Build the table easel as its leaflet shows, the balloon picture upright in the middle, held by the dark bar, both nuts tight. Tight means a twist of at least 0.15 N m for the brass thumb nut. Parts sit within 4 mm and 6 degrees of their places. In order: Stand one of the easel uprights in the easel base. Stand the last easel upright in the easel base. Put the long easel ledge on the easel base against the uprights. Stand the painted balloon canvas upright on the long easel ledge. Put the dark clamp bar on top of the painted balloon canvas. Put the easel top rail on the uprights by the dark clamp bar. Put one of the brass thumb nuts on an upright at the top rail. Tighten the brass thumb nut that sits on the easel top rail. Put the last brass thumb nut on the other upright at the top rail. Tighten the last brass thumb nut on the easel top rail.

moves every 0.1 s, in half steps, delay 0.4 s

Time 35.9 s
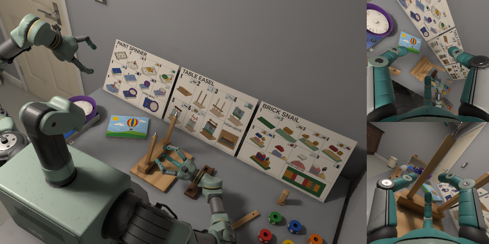C545 R500741445414483547550485585050t500466646i528517646m472517646e549736348 L423664493542576549556436553092t500554646i546473647m454473646e342660453

R509464491553492458500 L499552480510556537500
R509464491553492458500 L499552478510556537500
R511466491554492460500e519476513 L496552476508558536500
R514466493553492458500e519476513 L496552476508558534500
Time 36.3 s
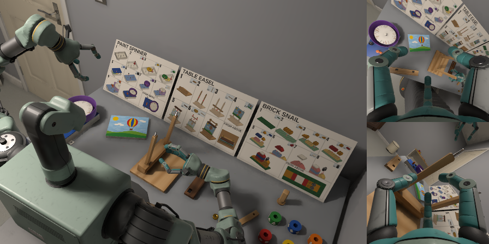C545 R502735444410492542540448576051t500466646i529517646m471517646e554731349 L422670491537582543582449527092t500554646i546473647m454473646e343659453

R514468493553492458500e519474513 L494552476506558534500
R513468491553490458500 L494550476506560532500
R515470491554490460500 L492548474506560532500
R515470491554488460500 L492548474506560530500
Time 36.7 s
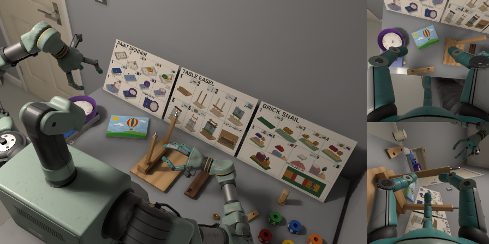C545 R504730443407501537521420556052t500466646i529517646m470517646e558727350 L422680488532588536594467495092t500554646i546473647m454473646e342660453

R515470491554488460500 L492548472504560530500
R515470491553486458500 L490548473504562528500
R517470491552484461500 L490554473502562528500
R517472491552484461500 L488562473502564526500
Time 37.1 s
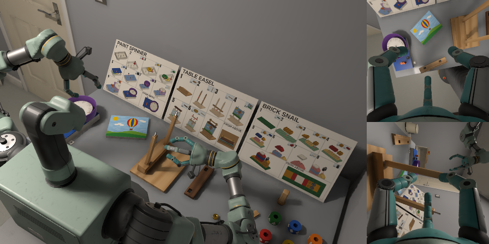C545 R506726442407513533498404529052t500466646i529517646m470517646e562722351 L421689484527592529591485462092t500554646i546473647m454473646e341661452

R519472491552484461500 L488574471500564524500
R520470493553484458500 L486584469500564524500
R521470491551482459500 L486596469497564522500
R523470490551482459500 L486604469497564522500
